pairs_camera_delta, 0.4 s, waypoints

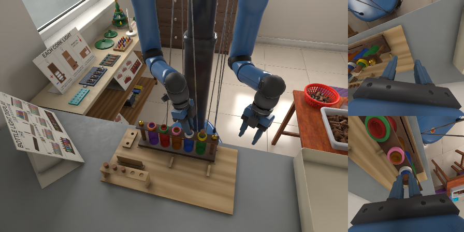R 60 51 869, 25 74 62, 50 -65 57, 18. L 286 80 807, -11 77 62, 72 50 -48, 46. Base. Camera 855, -3 -67 -74

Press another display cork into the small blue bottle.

R: position x=-1 y=+8 z=+10 rotation rx=+0.2 ry=-0.1 rz=+0.2 grip=-18 | L: position x=+0 y=+0 z=+0 | base forward=+0 left=+0 turn_left=+0.0
